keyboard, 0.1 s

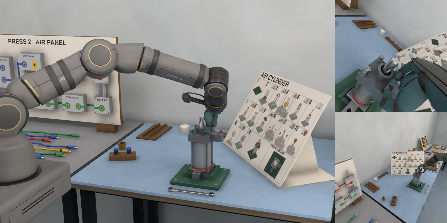R 108 464 1378, -17 98 5, 28 0 96, 1, tips 15 28 90, 16 46 92, 6 37 53. Base. Camera 1414, -1 27 96, 100 2 0

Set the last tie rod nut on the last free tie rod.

> a1 s1 e3 x1 thumb 0 6 -4 index 2 -6 -5
